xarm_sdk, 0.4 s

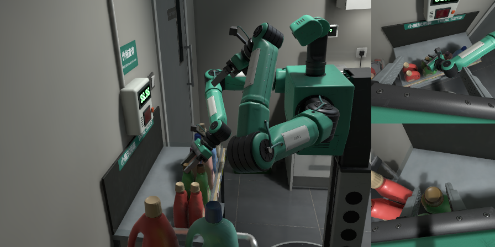R 567 156 1010, 69 31 -66, 40 -92 -1, 47. L 389 231 1407, 66 -34 -67, -47 -89 -1, 110. Base. Camera 308 1362 1716, 18 -91 -38, -98 -17 -7
right.set_servo_cartesian([566.5, 156.5, 1010.4, -179.2, -48.8, 23.0])
right.set_gripper_position(366)
left.set_servo_cartesian([389.4, 230.9, 1407.2, -179.5, -47.8, -28.1])
left.set_gripper_position(850)
base.move(0.0, 0.0, 0.0)

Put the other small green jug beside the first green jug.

right.set_servo_cartesian([564.2, 154.5, 1020.7, -179.3, -48.8, 23.1])
left.set_servo_cartesian([390.0, 231.1, 1407.0, -179.4, -47.7, -28.2])
base.move(0.1, -0.1, 0.0)
